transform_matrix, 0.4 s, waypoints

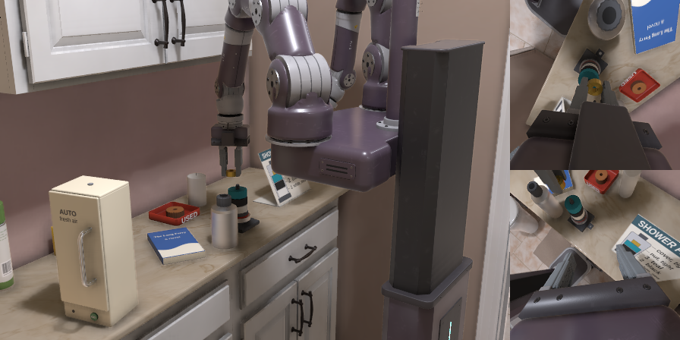R 345 -227 207, 34 46 -82, 80 -60 0, 75. L 414 -19 164, -1 1 -100, 86 50 0, 27. Base. Camera -566 1116 614, 60 -75 -29, -79 -62 -1
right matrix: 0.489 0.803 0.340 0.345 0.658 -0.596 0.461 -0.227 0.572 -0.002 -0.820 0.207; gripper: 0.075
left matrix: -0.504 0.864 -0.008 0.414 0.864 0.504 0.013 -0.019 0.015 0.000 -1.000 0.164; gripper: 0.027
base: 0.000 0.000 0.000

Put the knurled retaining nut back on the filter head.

right matrix: 0.488 0.805 0.338 0.344 0.659 -0.594 0.462 -0.227 0.572 -0.003 -0.820 0.207
left matrix: -0.692 0.722 -0.008 0.414 0.721 0.692 0.008 -0.042 0.012 0.000 -1.000 0.148; gripper: 0.022
